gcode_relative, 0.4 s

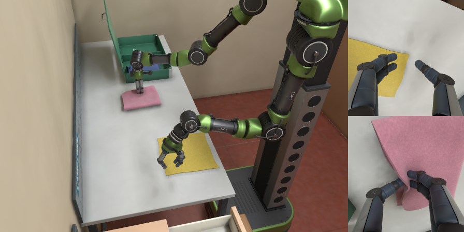R 587 -492 826, 1 21 -98, 5 98 21, 0, tips 0 -7 141, 12 10 144, -12 11 144. L 552 163 888, 5 1 -100, 98 17 5, 37, tips 0 28 146, 12 -27 147, -12 -27 147. Base. Camera 769 1068 1953, -19 -74 -65, -97 24 1

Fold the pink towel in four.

T1 G91 G1 X-0.2 Y3.3 Z10.4 A-0.4 B0.2 C0.0 S0.0
T1 M100 (index) 0.0 -1.0 -0.8
T2 G91 G1 X0.0 Y0.0 Z0.0 A0.0 B0.0 C0.0 S37.3
